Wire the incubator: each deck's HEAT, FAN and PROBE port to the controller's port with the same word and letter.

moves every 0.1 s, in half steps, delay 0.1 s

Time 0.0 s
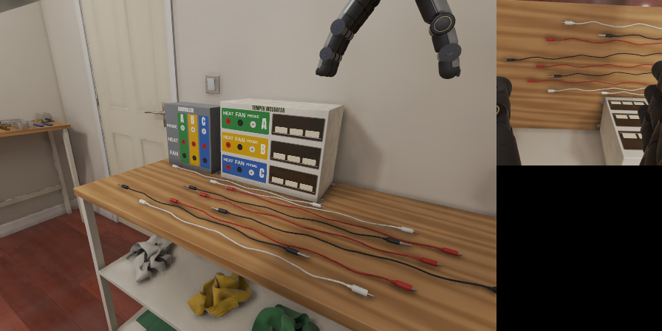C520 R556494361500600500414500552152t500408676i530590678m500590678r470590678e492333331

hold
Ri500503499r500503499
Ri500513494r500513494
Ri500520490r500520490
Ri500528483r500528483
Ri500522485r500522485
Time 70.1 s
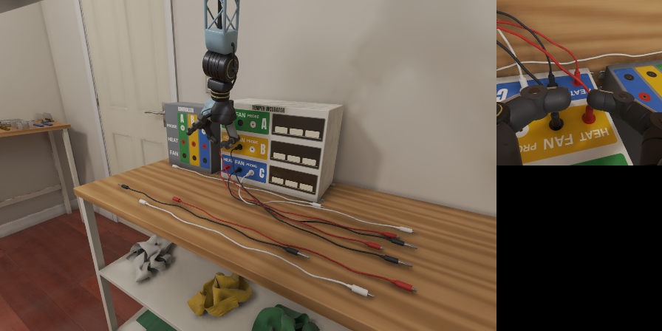C520 R472558467494595531418478553016t500479658i530624657m500518660r470626656e482386399

R452514519487510492500
R453514520487510492500e376514538
R450514520486512491500e384518532
R444514522484514492500e386526528
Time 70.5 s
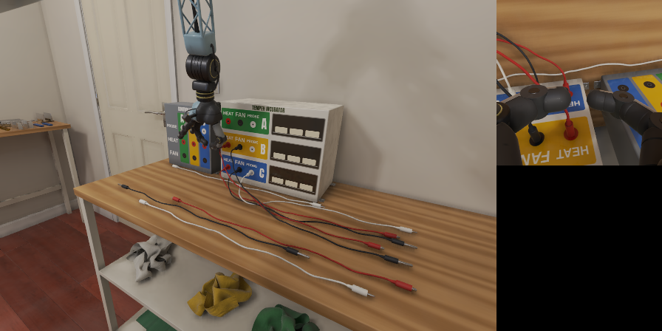C520 R462561470501598522421487560016t500479658i530624657m500518660r470625657e458387408

R435518526481516492500e380538527
R424522529478518491500e386550525
R415524534476520491500e397560522
R403532538471524492500
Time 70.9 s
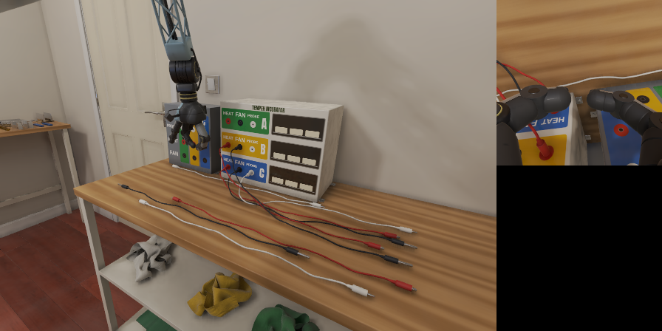C520 R448565475508599507429500570016t500479658i530624657m500518660r470625657e435394413

R398540541471524492500
R407554542475520494500e455618524
R426566541482518496500e497624522
R470574543489512498500e520624517
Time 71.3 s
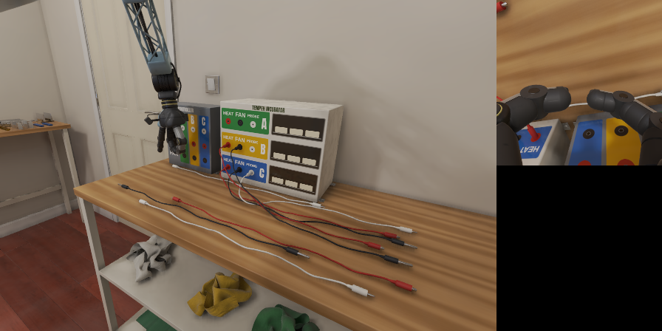C520 R428575483513598486442519579016t500479658i530624657m500518660r470625657e418415418

R502576543e524618512
R515572534
R514566519
R509548508
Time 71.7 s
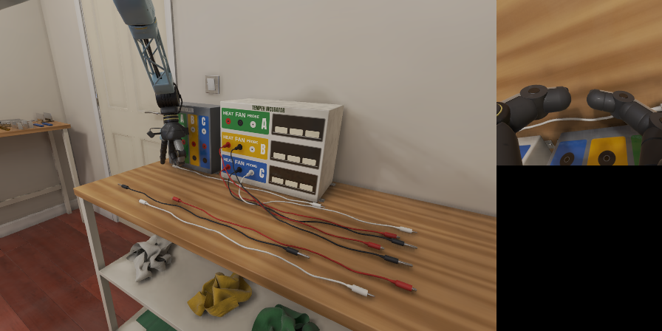C520 R427590491513597481445522580016t500479658i530624657m500518660r470625657e422440420

R505534504
R502518503r500502498
Rr500499501
R502502499r500501499
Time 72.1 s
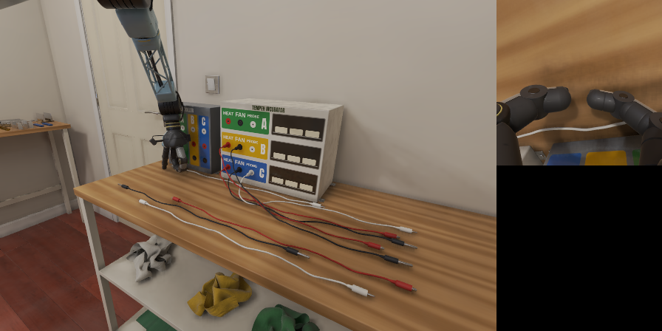C520 R428596492512598483444521580016t500479658i530625657m500518660r470626655e423448420

hold
Rr500501499
hold
R493500488
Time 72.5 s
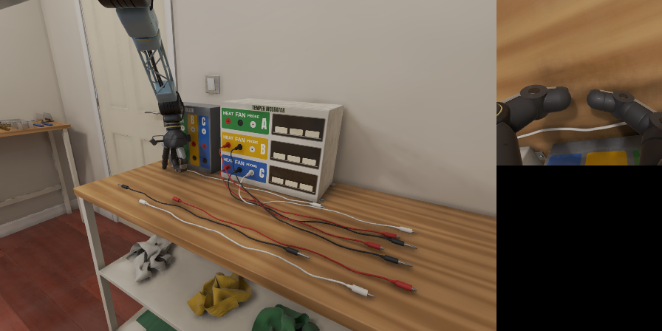C520 R428596492511598483444520581016t500479658i530625656m500518660r470627655e423448420

R483500470
R475500456i500498502
R475500454r500497502
R475500456
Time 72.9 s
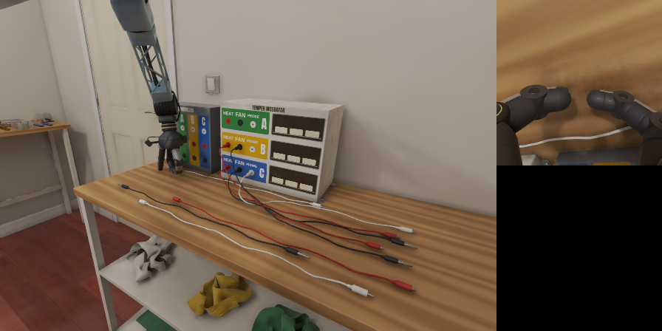C520 R424596486512598483444520581016t500479658i530626656m500518660r470627655e421443420

R475500456r500501499
R483498468i500498502r500503498
R494498485
R500484500498488501500i500499501r500500499
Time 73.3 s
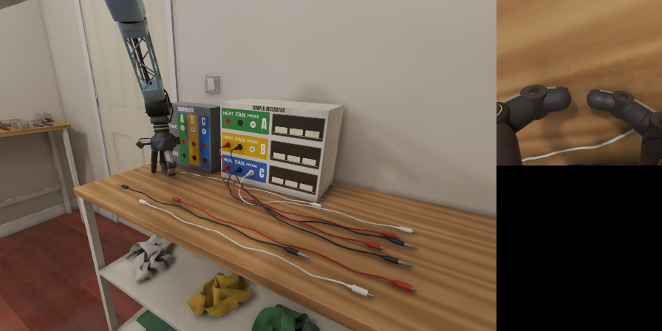C520 R420596478512598484445520581016t500479658i530625657m500518660r470625657e417436420

R499468506501472502500i500498502r500499500
R497460510503452500500i500499500
R494468512504438502500i500501499
R495478516504430502500i500502498r500500501
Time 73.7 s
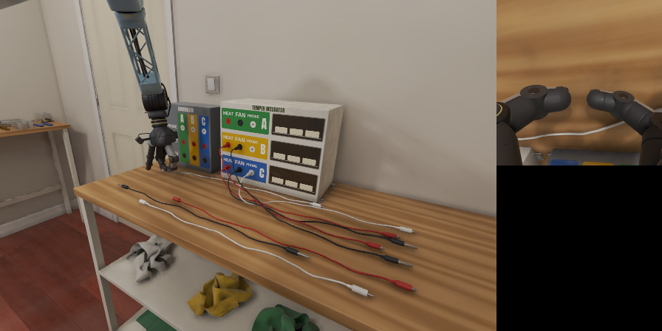C520 R420590480514598488426519565016t500479658i530622660m500518660r470624657e416430420

R494484519504430505500i500505496
R492488519504430505500r500500501
R494490519504430505500i500502498
R493494520502430506500
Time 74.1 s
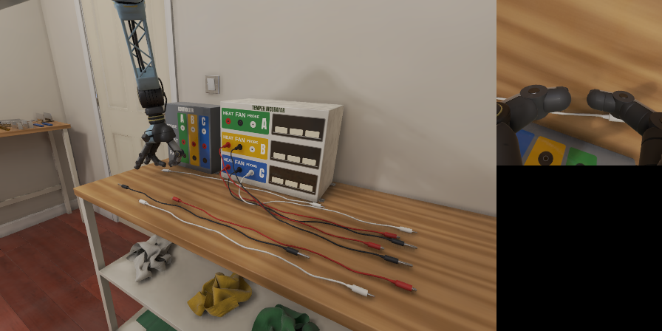C520 R418587484515599499403515520016t500479658i530625657m500518660r470625657e419424419

R492498519502430506500
R494498519500430507500r500501499
R493498520500430507500
R494500522500430507500
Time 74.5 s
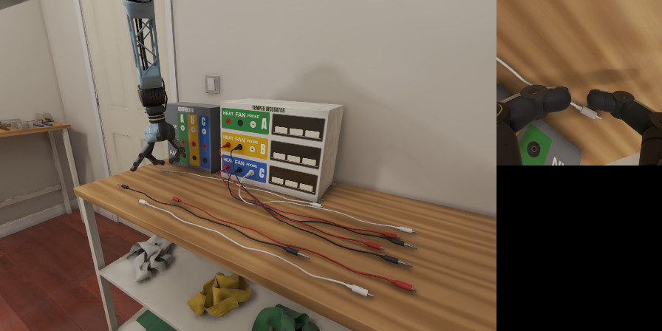C520 R416586488509599506405511470016t500479658i530624657m500518660r470623658e427422420

R493502520499430508500
R493502520499430508500r500502498
R492502523498430507500
R492502523496430505500
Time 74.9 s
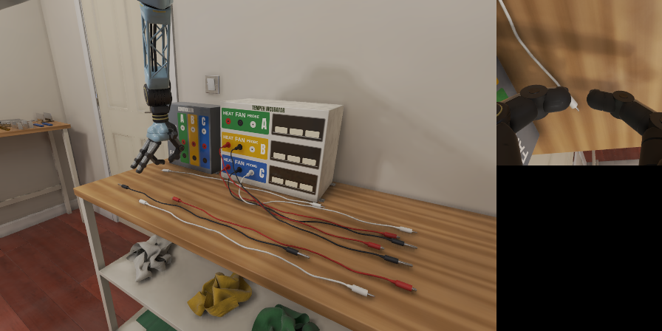C520 R414586493501600508432506427016t500479658i530624657m500518660r470623658e440426420

R490502527495430506500
R489504528495430506500
R488504531495430506500
R487504532498450504500
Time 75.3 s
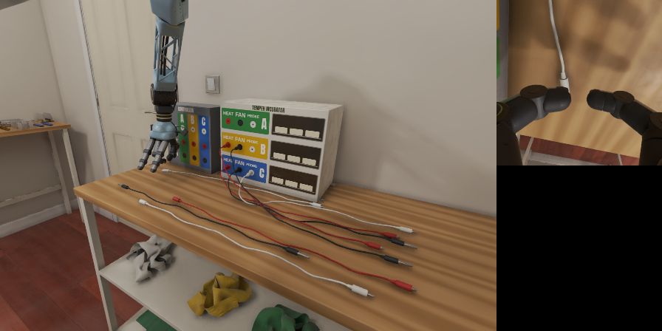C520 R412587499495600503477501403016t500479658i530624657m500518660r470623659e451437420

R486504535500478503500
R488502524
R494502509
R498498501502500499500
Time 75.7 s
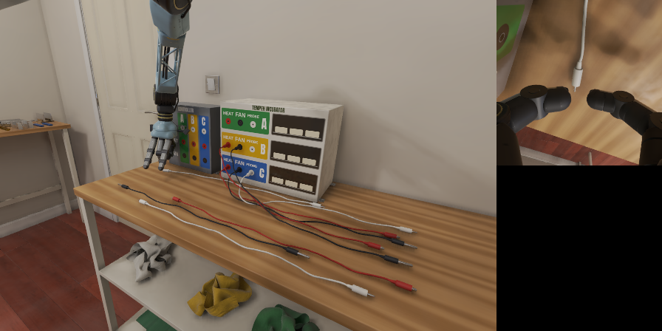C520 R410588504493600500493500400016t500479658i530624657m500518660r470623659e450447420

R500498500
R500500500
R503518500
R508540501500496500500
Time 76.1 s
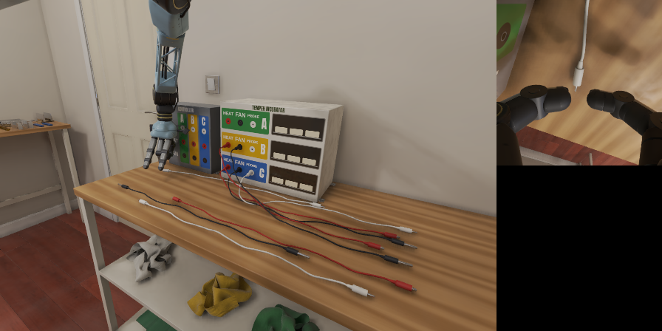C520 R410588505493600501493500400016t500479658i530624657m500518660r470623659e449447420

R510556500
R507558500
R504546499
R502532499
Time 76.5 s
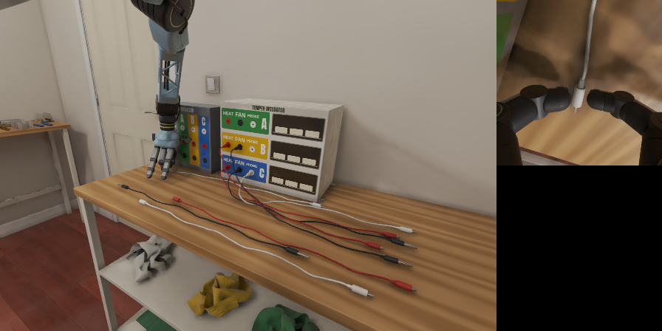C520 R412599505493600500495500400016t500479658i530624657m500518660r470623659e448457419

R501516502
R500506500500498500500
Rt500500501m500500501
hold
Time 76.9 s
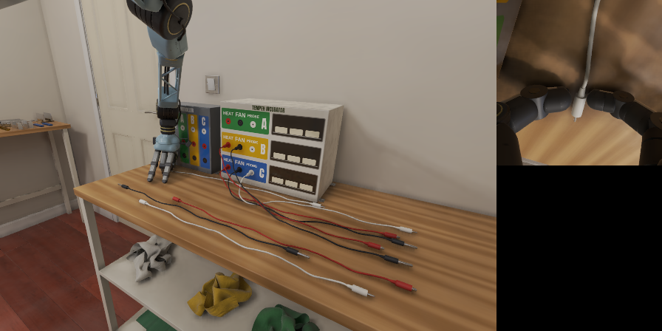C520 R412601505493600500495500400015t500480657i530624657m500518659r470623659e446461418

hold
Rm500501501
Rm500500501r500502498
Rt500503501m500497501
Rt500504501m500496501
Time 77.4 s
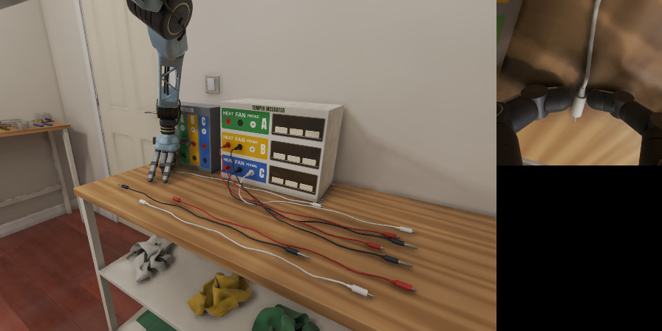C520 R412601505493600500495500400015t500480657i530624657m500518659r470622659e446461418

Rm500496501
R499506498t500504500m500495500
Rt500500499m500498499
Rt500508495i500495504m500485491r500500499
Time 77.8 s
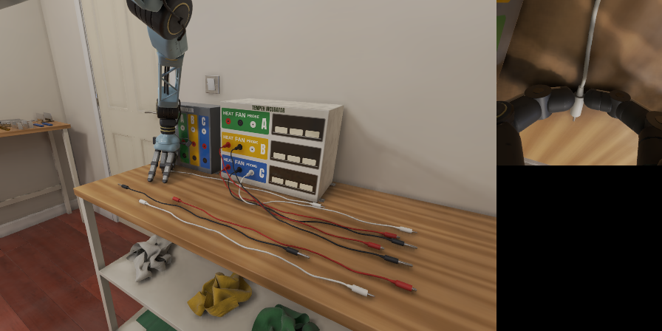C520 R412601505493600501495500400008t500483658i530624657m500515660r470622660e446461418

Rt500515490i500493506m500474482r500497503
Rt500519488i500493506m500470478r500493505
Ri500492506r500492506
R500504500t500520488i500492506m500471479r500492506
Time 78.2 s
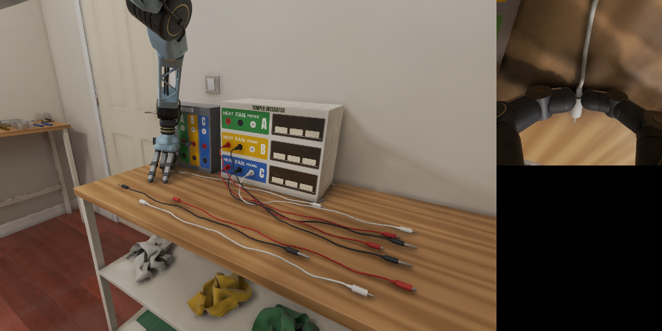C520 R412602505493600499496499400004t500484656i530622660m500512658r470618663e446462418

Ri500492506m500470479r500492506
R501506502i500492506
R501500502r500492506
R501490502
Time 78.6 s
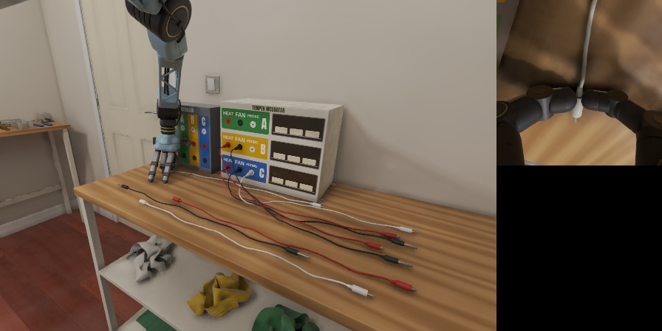C520 R412601504493600498495498400004t500485656i530619661m500512658r470615665e446463418

R502476503i500492506r500493505
R502464503i500492505
R504462499i500492505
R506466501i500492505
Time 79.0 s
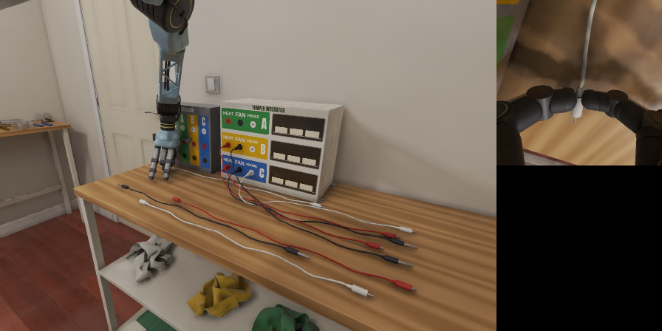C520 R412596505493600500496500400004t500485656i530610668m500512659r470608670e448457419

R504478499i500492505
Ri500492505
Ri500491504
hold
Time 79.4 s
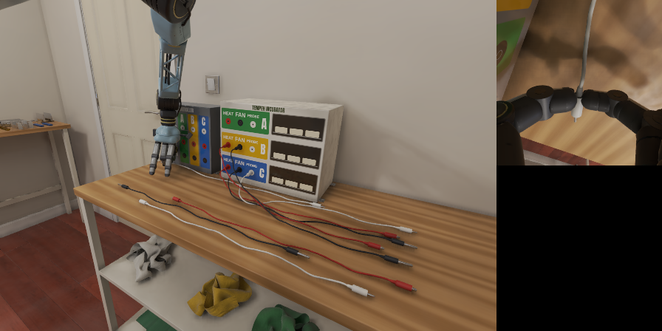C520 R413592505493600500495500400004t500485656i530601674m500512659r470608671e450452419

Ri500504498r500506495
Ri500518489r500510492
Ri500520488r500513490
Ri500519486r500515488
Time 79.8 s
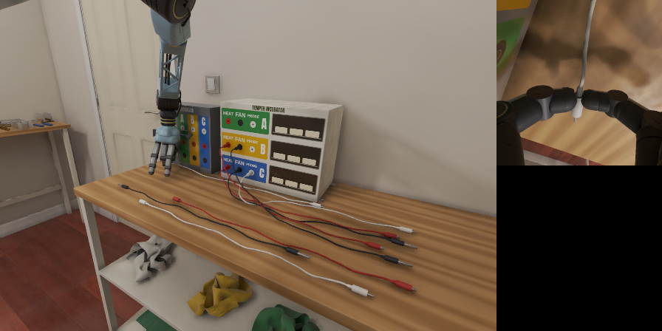C520 R413593505493600500496500400004t500485656i530607670m500512659r470614666e450452419

Ri500513490
Ri500510492
Ri500505496
Ri500504497
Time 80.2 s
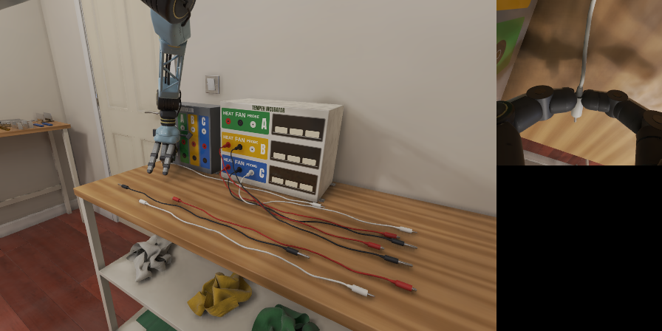C520 R413593505493600500496500400004t500485656i530624657m500512659r470626656e450452419

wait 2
R502472496
R507444490500504500500
R521420474498516501500
R535416454495532504500
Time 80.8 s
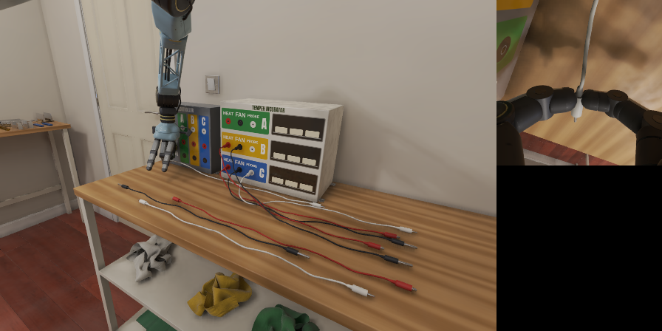C520 R413587504493600501495500400004t500485656i530627655m500512659r470626656e452446419

R547414440492548506500
R554418429489560506500
R559428426489566508500
R560438427490568510500
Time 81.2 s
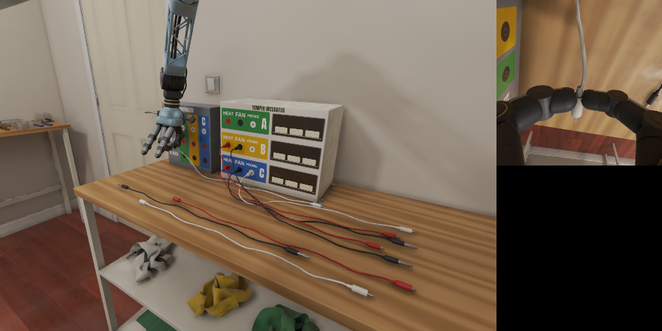C520 R422570492490600499464496407004t500485656i530627655m500512659r470626656e463421416

R567452432488570511500
R572462436491570512500
R578476441492570513500
R584488442495568514500
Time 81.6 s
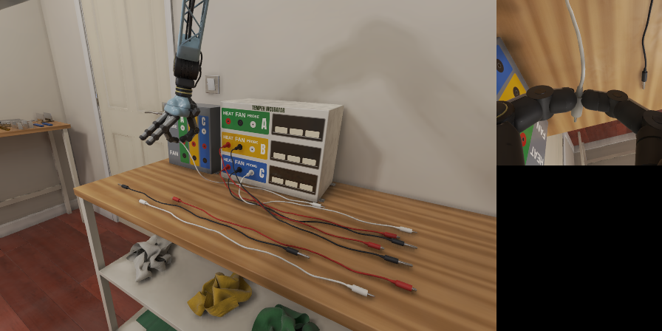C520 R435560478483598501425487436004t500485656i530627655m500512659r470626656e476403409

R586496445498568514500
R588500447500568513500
R590502447500568513500
R596502451502568513500
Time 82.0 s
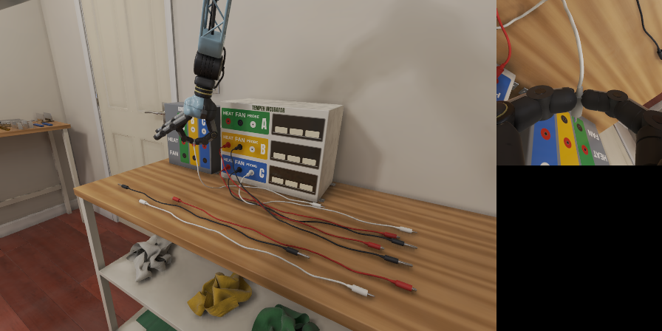C520 R452558467476597510405478480004t500485656i530627655m500512659r470626656e491395399

R604506452504568512500
R612508456506566511500
R612512469504554509500
R606516485505542506500
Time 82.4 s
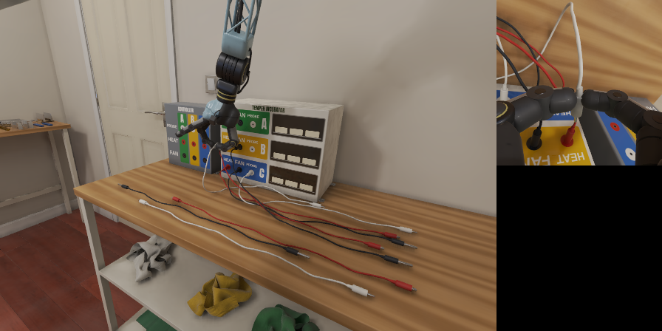C520 R474559458476594525409470527004t500485656i530627655m500512659r470626656e506393387

R589522508502524503500
R566526525
R541524532
R524518529
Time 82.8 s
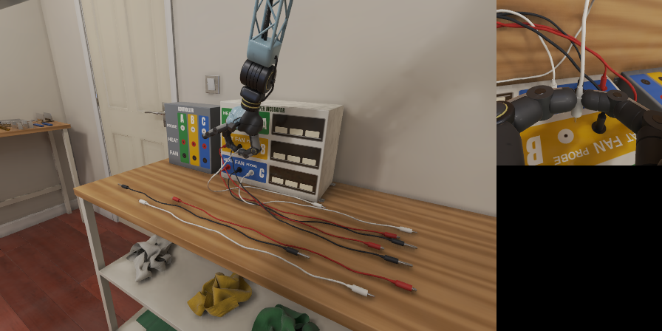C520 R492563458478593531417466544004t500485656i530627655m500512659r470626656e518399380

R510510517
R502504506
R500500500502500499500
hold
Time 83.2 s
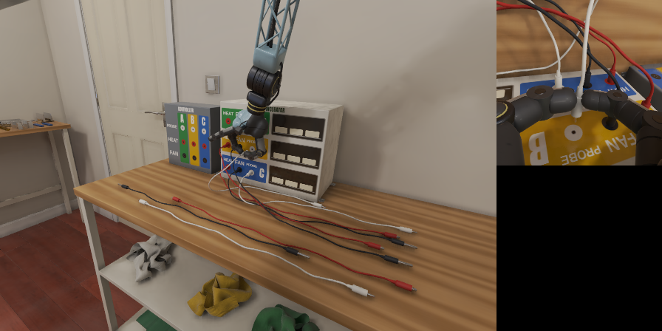C520 R496566462478593531417466543004t500485656i530627655m500512659r470626656e519403381

hold
R507498510e494502505
R513498520
R514498522
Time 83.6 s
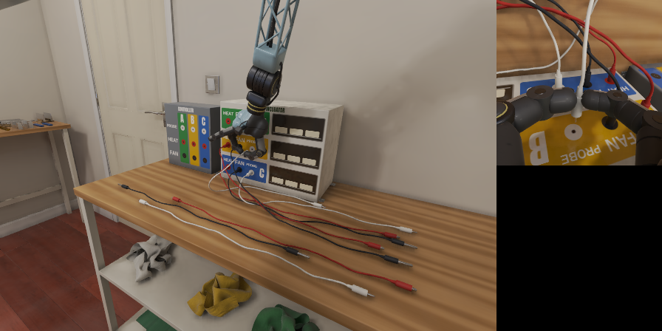C520 R496566463479593531417466543004t500485656i530627655m500512659r470626656e519403381

R509500516
R508500511
R506500511
R507496510506500498500
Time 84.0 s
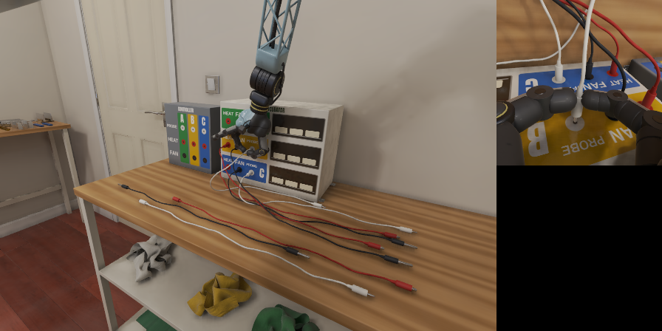C520 R499566467478593531417466543004t500485656i530627655m500512659r470626656e518405382

R506492508509500496500
R509488508511500494500
R510488510512498493500
R512490516512496493500
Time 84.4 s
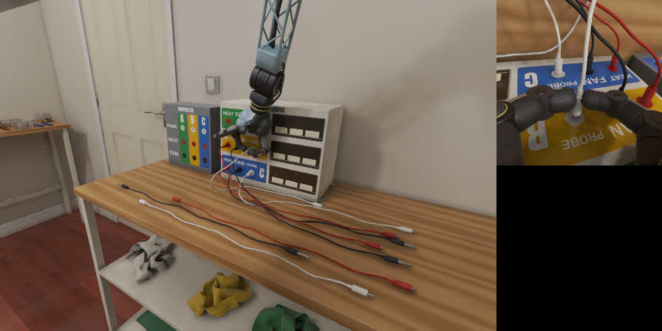C520 R499565468480592535416466542004t500485657i530627655m500512659r470626656e519404381

R512492519512496493500
R513490520
R514490525
hold
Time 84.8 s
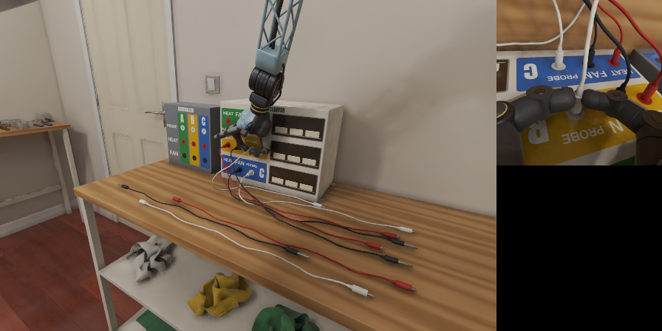C520 R501565469483590540414466537004t500484658i530627655m500512659r470626656e520405380

R509490516504500499500
R507494512
R503498508
hold
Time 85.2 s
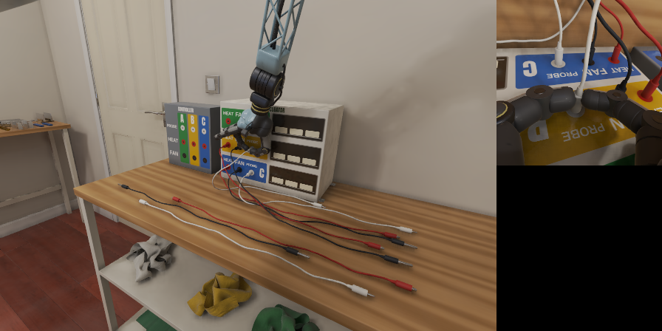C520 R501565470482589541414466537004t500484658i530627655m500512659r470626656e521405379

R503498508
hold
hold
R501498504t500511493m500483490
R501498502t500500501m500499500
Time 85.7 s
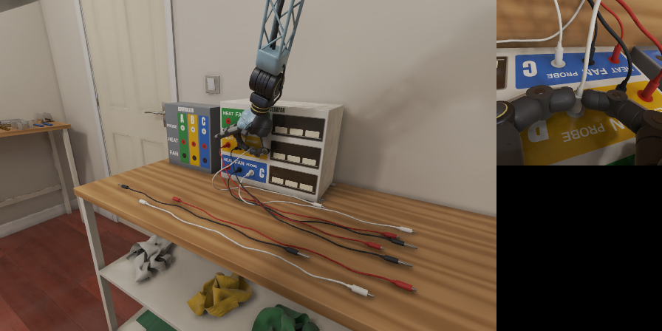C520 R501565470483589541414466537004t500484658i530627655m500512659r470626656e521405379

Rt500499500m500500501
R502496499m500501500
R498482484t500499499
R495464464499496498500t500499499m500500499
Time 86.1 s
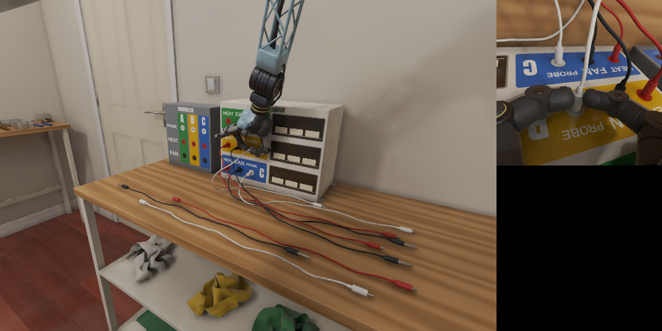C520 R501564469483589542413466537008t500483658i530627655m500514660r470626656e521405379

R484454442495478496500t500495499m500504499
R470460427491460494500t500496500i500499501m500505500r500499501
R454480425488444491500
R440500430487436490500i500498501
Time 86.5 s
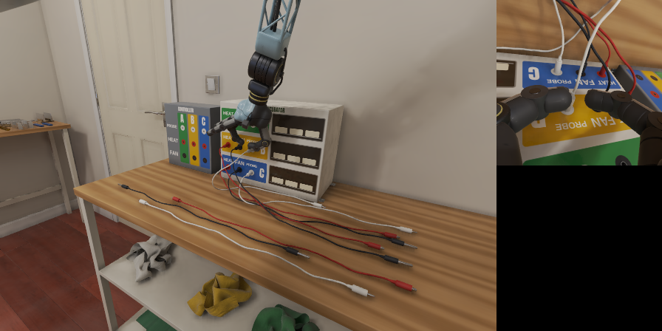C520 R497556457479591535407471521014t500479658i530626655m500517659r470626656e522395373

R428518447488434487500i500499501
R424530462489434486500
R422538473491434484500
R426540478492434483500t500501500i500499501e427510572
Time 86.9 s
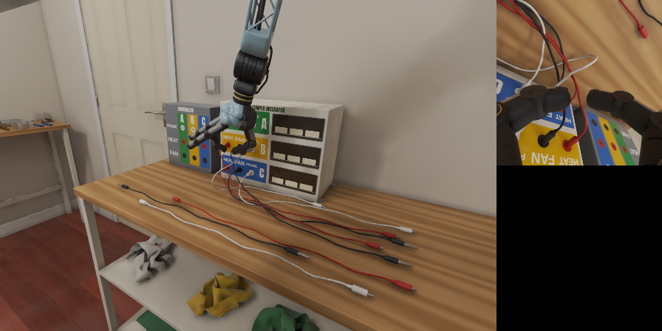C520 R482560446476596517405480477016t500479658i530626656m500518660r470625656e517393378

R425540484494434482500
R422542486498436481500
R421544484500438483500
R420544483501440482500e398516567
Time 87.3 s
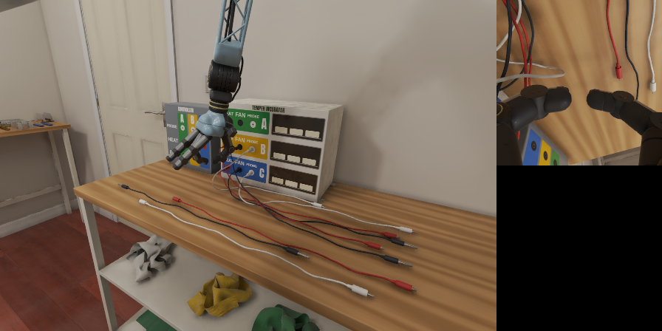C520 R467569442483598505424491436015t500479658i530625657m500518660r470625657e501395393

R421546482502444483500e397520562
R423550480505450486500e392522559
R430548483504466492500e390522553
R441546482502486496500e394524545
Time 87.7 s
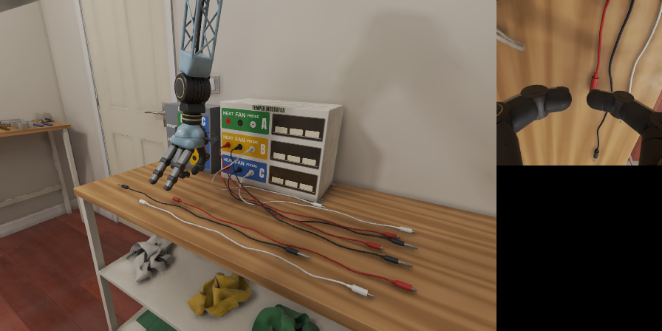C520 R450579438492600503453499412015t500480658i530625657m500518660r470625657e480399406

R458538487500498497500
R470530490
R482516493
hold
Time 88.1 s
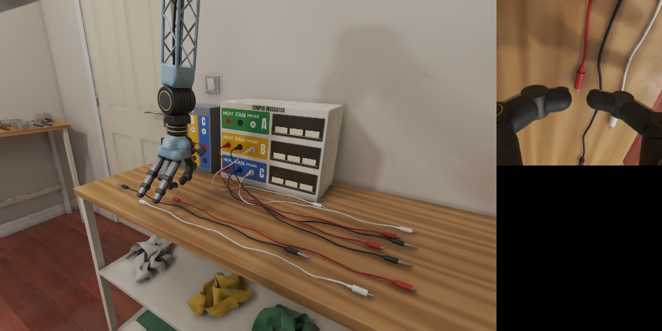C520 R442587436493600503456500410015t500480658i530625657m500518660r470625657e461404413

R502500499
hold
R500502500
R498518501500502500500
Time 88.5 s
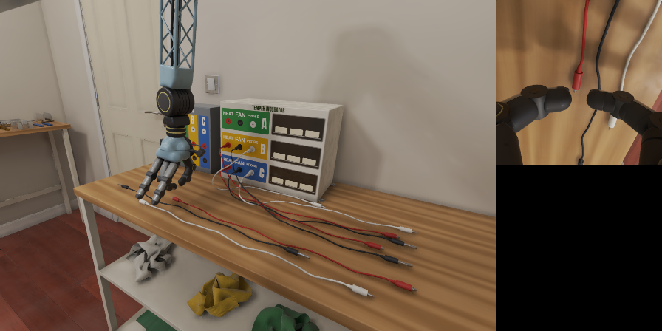C520 R442587435494600503456500410015t500480658i530625657m500518660r470625657e459405414

R501542502500504500500
R501558502500506500500
R501558502
R501546502
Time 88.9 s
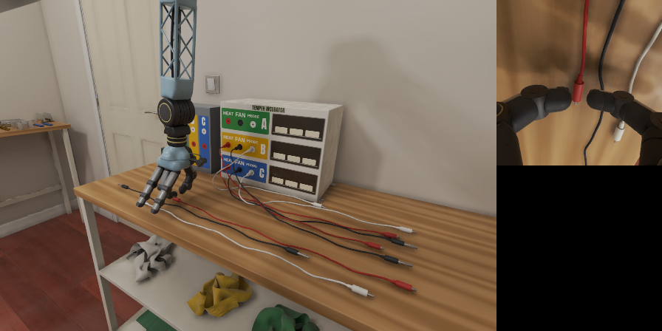C520 R442596436494600503453500412015t500480658i530625657m500518660r470625657e457412416

R502532499
R502516499
R500506500
Rt500499501m500500501
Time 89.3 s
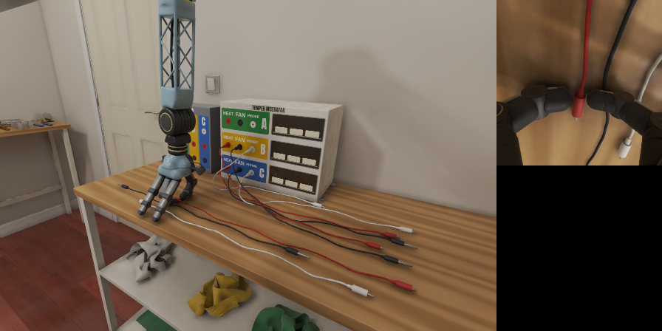C520 R442602436494600503453500412015t500480657i530625657m500518659r470625657e454418418

hold
Rm500501502
Rt500503501m500497501
Rt500504501m500496501
hold
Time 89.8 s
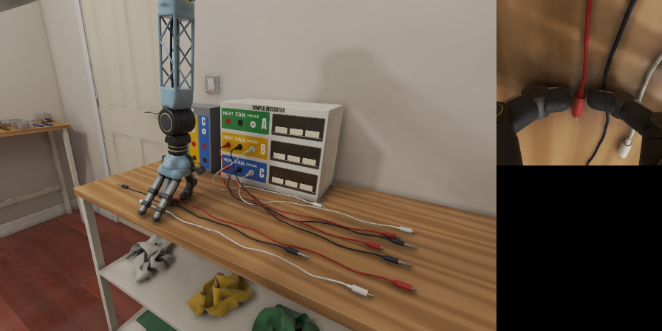C520 R442602436494600503453500412014t500481657i530625657m500518659r470625657e454418418

Rt500503501m500496501
Rt500499500m500499500
Rt500507496i500497503m500486493r500497503
Rt500515491i500493506m500474484r500494506
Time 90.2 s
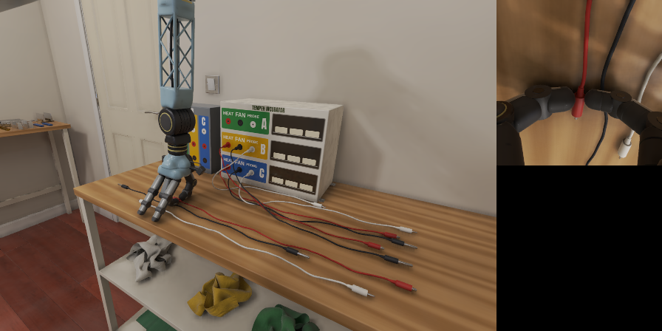C520 R442602436494600503453500412009t500483657i530625657m500516659r470625657e454418418

Rt500520488i500493506m500469478r500491508
R502506499i500492507m500470479r500491508
Rt500520488r500490507
Ri500492506r500490507
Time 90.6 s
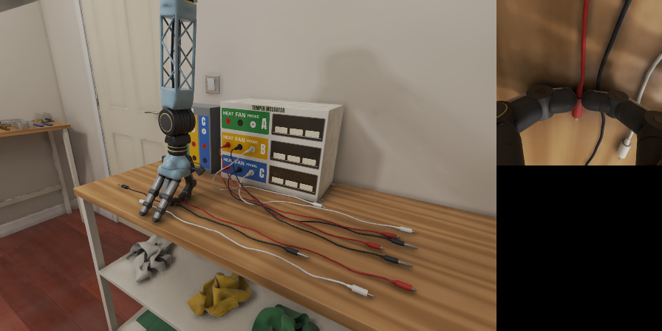C520 R442602435494600502453499412004t500485656i530622659m500512658r470618663e456418417

R501508502i500490508m500470479
R502502503t500520487r500493505
R504494505
R504482502505502496500i500492506m500469478
